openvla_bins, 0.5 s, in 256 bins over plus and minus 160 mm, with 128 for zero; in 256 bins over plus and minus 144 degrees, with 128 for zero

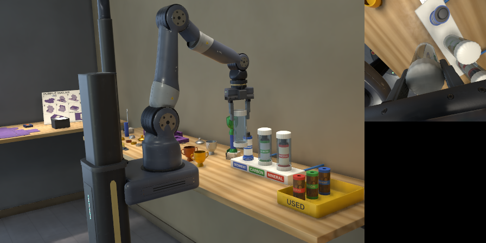R 237 -19 1595, 6 98 16, 97 -9 22, 57. Base. Camera 503, -5 -99 -16

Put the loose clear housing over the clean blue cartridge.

146 76 164 125 77 120 120 128 128 128
